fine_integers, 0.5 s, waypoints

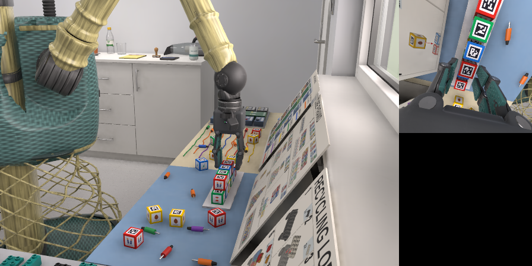R 504 -619 768, 0 -1 -100, -85 53 0, 44. Base. Camera 111 -1584 1168, 29 91 -29, 95 -30 0
50366,-61928,76781,15129,-27459,103,4413,0,0,0

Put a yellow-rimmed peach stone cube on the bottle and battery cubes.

52070,-58798,81328,14895,-27606,117,4415,6,3,0
